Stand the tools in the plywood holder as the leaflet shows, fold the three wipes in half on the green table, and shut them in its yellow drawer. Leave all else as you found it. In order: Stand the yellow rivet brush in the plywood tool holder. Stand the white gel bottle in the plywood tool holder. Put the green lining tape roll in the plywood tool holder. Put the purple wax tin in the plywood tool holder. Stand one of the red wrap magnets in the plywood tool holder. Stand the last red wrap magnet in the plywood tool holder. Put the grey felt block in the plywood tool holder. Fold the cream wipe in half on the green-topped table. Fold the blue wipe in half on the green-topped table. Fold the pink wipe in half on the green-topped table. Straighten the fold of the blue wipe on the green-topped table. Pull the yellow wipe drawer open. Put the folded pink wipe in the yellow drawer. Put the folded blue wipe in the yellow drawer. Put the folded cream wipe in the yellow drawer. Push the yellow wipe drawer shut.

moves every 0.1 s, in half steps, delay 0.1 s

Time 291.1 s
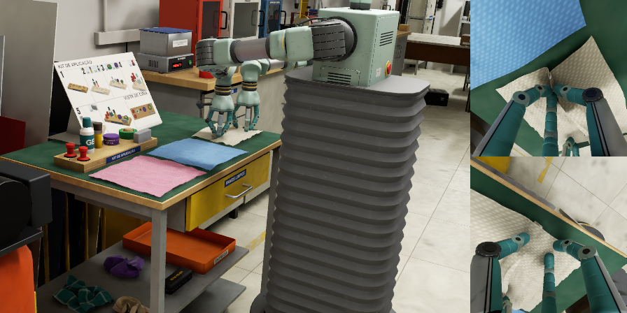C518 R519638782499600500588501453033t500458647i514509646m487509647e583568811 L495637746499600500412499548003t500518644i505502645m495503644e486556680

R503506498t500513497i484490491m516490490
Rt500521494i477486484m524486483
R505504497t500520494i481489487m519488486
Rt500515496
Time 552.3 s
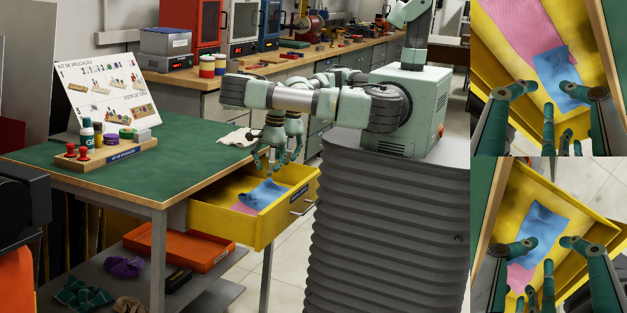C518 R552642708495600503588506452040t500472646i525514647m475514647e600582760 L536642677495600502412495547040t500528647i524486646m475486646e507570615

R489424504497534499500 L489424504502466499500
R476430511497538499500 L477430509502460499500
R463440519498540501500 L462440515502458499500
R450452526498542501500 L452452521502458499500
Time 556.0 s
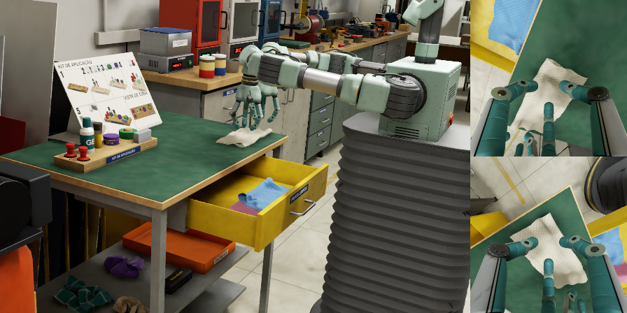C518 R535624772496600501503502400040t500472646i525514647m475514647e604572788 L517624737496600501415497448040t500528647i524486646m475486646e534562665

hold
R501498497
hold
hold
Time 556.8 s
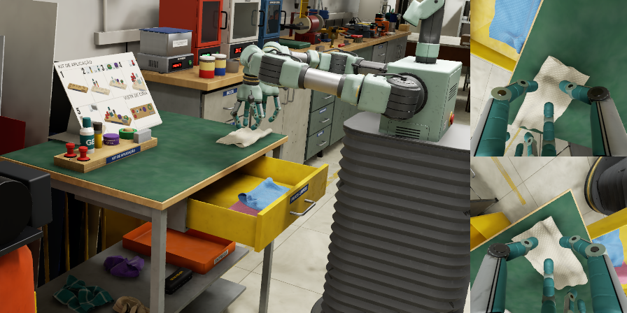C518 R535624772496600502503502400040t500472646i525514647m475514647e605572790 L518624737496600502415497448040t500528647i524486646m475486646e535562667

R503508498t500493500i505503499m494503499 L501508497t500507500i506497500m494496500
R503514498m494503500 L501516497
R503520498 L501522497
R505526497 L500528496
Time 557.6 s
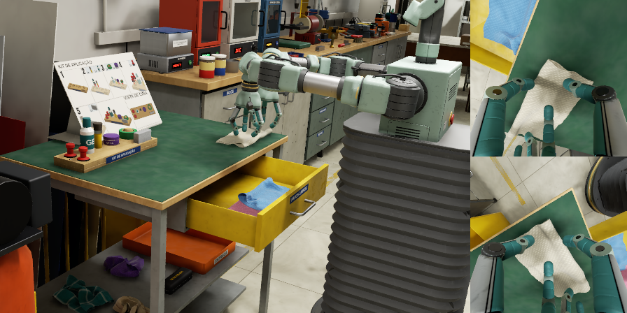C518 R536631772496600502503502400053t500465646i530517646m470517647e606576790 L517631736496600502415498448054t500535647i530483646m469482646e535566666

R501516497 L502516499
hold
R502502496
hold
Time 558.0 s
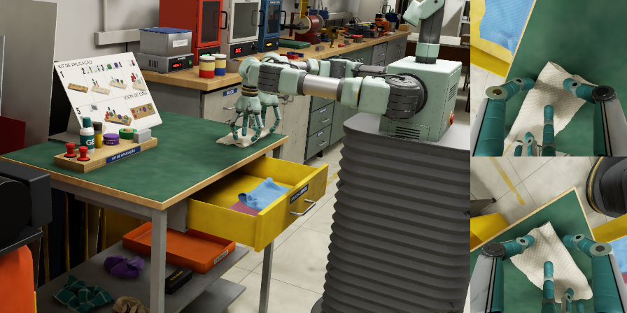C518 R536634772496600502503502400053t500465646i530517646m470517647e606578790 L517634736496600502415498448054t500535647i530483646m469482646e534569666

L502498496
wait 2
R502500499 L501502497
R502506499 L501508497
R502512499 L502514499
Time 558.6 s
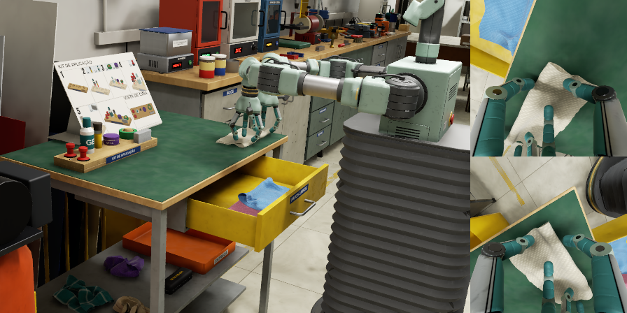C518 R536634771496600502503502400053t500465646i530517646m470517647e606578790 L517634736496600502415498448054t500535647i530483646m469482646e534569666

R502514499 L502516499
R502512499 L502514499
R501510497 L501512497
R501508497 L501510497
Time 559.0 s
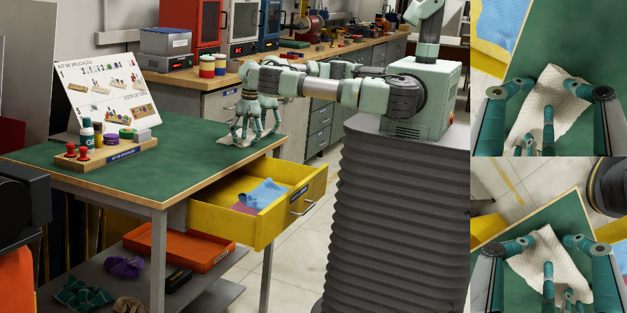C518 R536637772496600502503502400053t500465646i530517646m470517647e606580790 L517637736496600502415498448054t500535647i530483646m469482646e535571667

R501506497 L501508497
R502504499 L501506497
R502504499
L501504497
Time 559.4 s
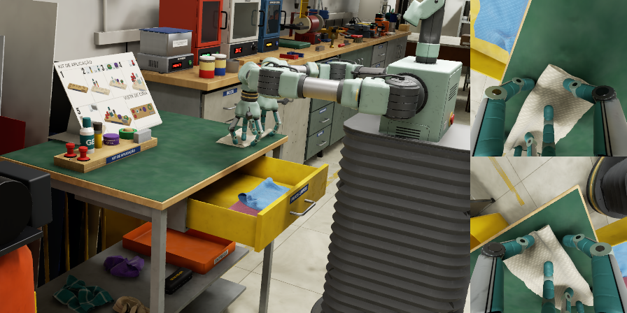C518 R536638771496600502503502400053t500465646i530517646m470517647e606581789 L517638736496600502415498448054t500535647i530483646m469482646e535571667

Ri501500501 Li501500501
hold
Ri501501501
Lm501500500
Li501500502m501500501
Rt500504500i497499501m504498500 Lt500496500i498501501m503502500
Ri497498501m505498500 L501502497t500495500i497502501m504502500
Rt500505500i496498500m505498500 Li496502500m505503500
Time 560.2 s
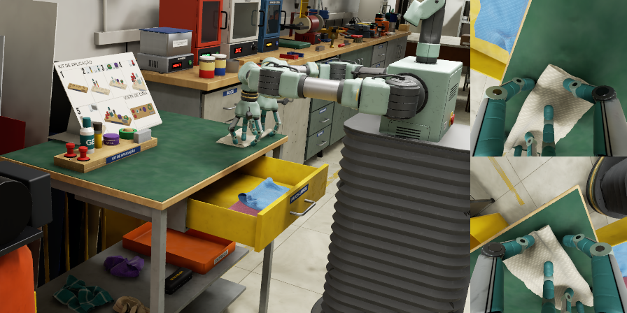C518 R536638771496600502503502400051t500467646i529517646m471516647e606581789 L517638736496600502415498448051t500533647i530483646m471483647e535571667

R502500499t500505500i496497500m505497500 L501502497t500495500i496503500
Rt500505500i495497500m505497500 Lt500495500i496503500m504502500
Rt500505500m505497500 Lt500495500m505503500
Rt500505500i495497500m505497500 L499500498t500495500i495503500
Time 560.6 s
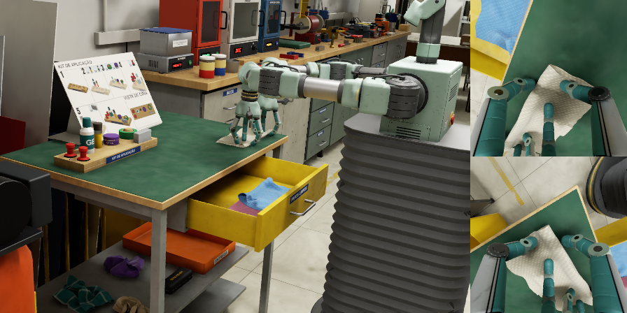C518 R536638771496600502503502400042t500472647i528516647m476514647e606581789 L517638736497600502415498448045t500528647i529484647m474485647e535571667

Rt500505500i495497500m505497500 Lt500495500m505503500
Rt500505500i495497500m505497500 Lt500495500i495503500m505503500
Rt500505500i495497500m505497500 Lt500495500i495503500m505503500
R502498499t500506500i494497500m505497500 Lt500495500i495503500m505503500
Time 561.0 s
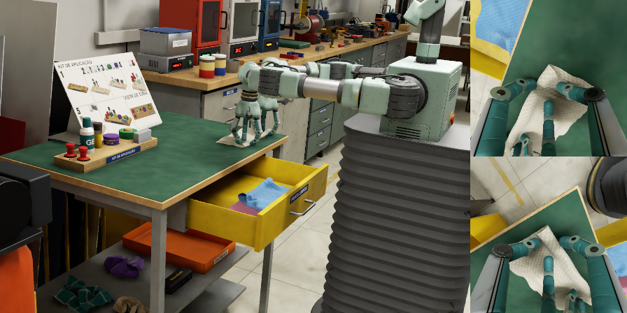C518 R536638772496600502503502400032t500476647i524513647m481511647e606581789 L517638736497600502415498448035t500522647i526485647m479488647e535571667

Rt500506500i495497500m505497500 L501500497t500495500i494503500m505503500
R501500497t500507499i495497499m505497499 Lt500495500i494503499m505503500
Rt500507499i494497499m505497499 Lt500495500i494503499m505503499
Rt500506500i495497500m505497500 Lt500495500i494503499m506503499
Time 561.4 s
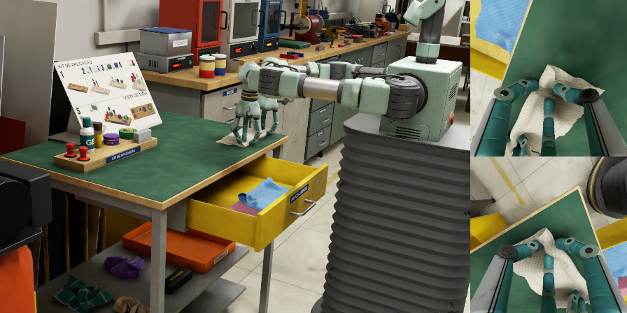C518 R536638772496600502503502400020t500482647i518510647m487508647e606581789 L517638736496600502415498448024t500517647i522487647m484491647e535571667

Rt500505500i495497500m504497500 Lt500494500i495503500
Rt500506500i495497500m505497500 Lt500494500i495503500m505503500
R502500496t500506499i493496499m506497499 Lt500494500i495503500m505503500
Rt500503499i493496499m507496499 L501500497t500495499i494504499m505504499
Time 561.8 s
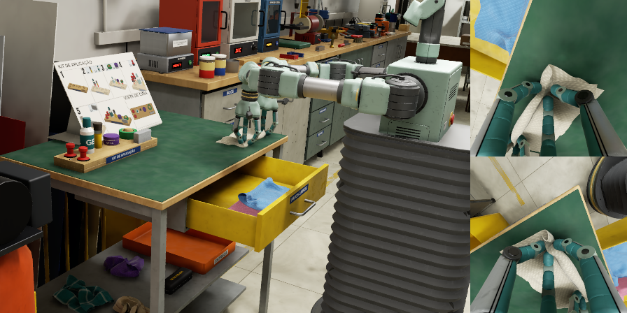C518 R536638772496600502503502400012t500487647i515508648m489506648e606581789 L517638736496600502415497448015t500512648i518489648m489492647e535571667

Rt500503498i495497497m505497497 Lt500499499i493504499m506504499
R502500499t500511495i485492492m514492492 L501500497i493505499m506505499
Rt500518491i477487485m523487484 Li493505499m502502499
Rt500522488i473484481m527484479 Li493505498
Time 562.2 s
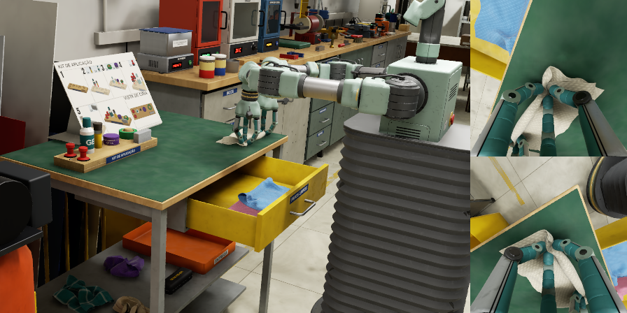C518 R536638771496600502503502400008t500489647i513507648m491505648e606581789 L517638737496600502415498448009t500511648i514491648m491494648e535571667

Rt500519489i477485483 L500500496500498500500i493505498
Li493505498
L501500497i494505499
R503500501 Lt500498499i497503498m502502498
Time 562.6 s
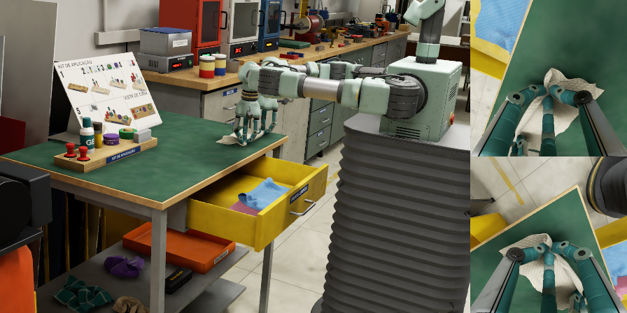C518 R536638771496600502503502400002t500493646i509507646m492505648e606581789 L517638736496600502415498447006t500511647i509493648m491494648e535571667

Lt500491495i489508492m512508493
Lt500484491i480513485m521512486
Lt500480488i475516480m526516480
L501498497
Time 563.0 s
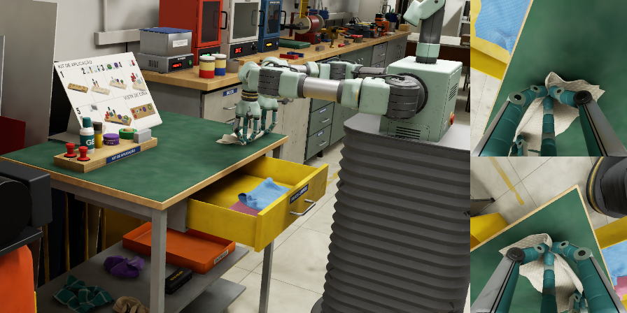C518 R536638771496600502503502400002t500493646i509507646m492505648e606581789 L517638736496600502415498447002t500509646i507494647m491494647e535571667

hold
hold
L501500497
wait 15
L501500497
hold
hold
hold
hold
R501494502 L499496498
R501490502 L497490499
R498482501 L496482500
R497474502 L496474500
R495464503502500499500 L497464502
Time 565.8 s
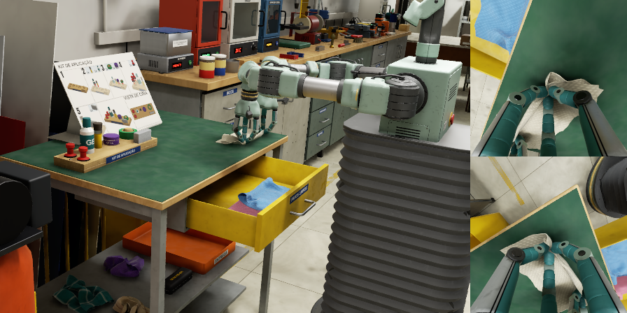C518 R535637771496600502503502400002t500493646i509507646m492506648e606580789 L517637737496600502415498447002t500508646i506494647m492494647e535571667

R493458504 L495458503
R493452504 L493452504
R492450502 L493450504
R490448503499500498500 L491448505
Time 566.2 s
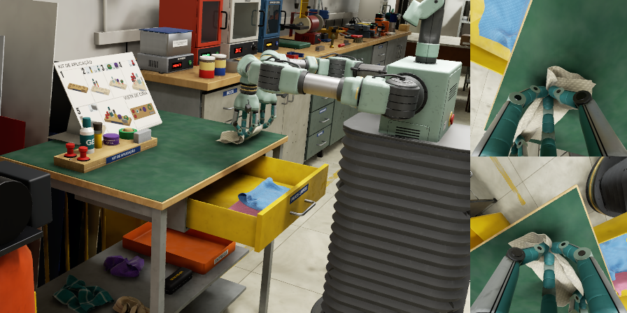C518 R534631772496600502503502400002t500493646i509507646m492506648e605576789 L516631737496600502415498447002t500508646i506494647m492494647e535567668

R490448503 L493448504499500498500
R490446503 L492448502
R490446503 L490446503
R490446503 L490446503
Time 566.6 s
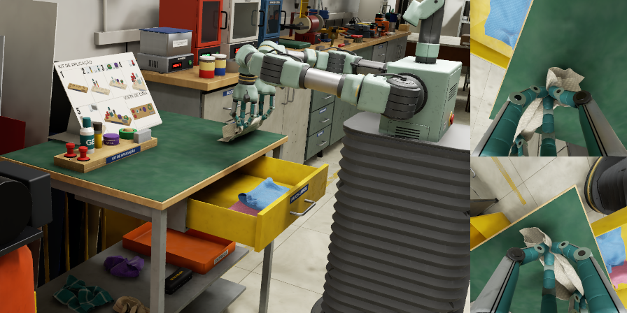C518 R532623773497600502503502400002t500493646i509507646m492505648e603570787 L514623739497600502415498447002t500508646i506495647m492494647e537562670

R492448502 L490446503
R491448501 L491448501
R491448496 L491448496
R490452487 L490452487
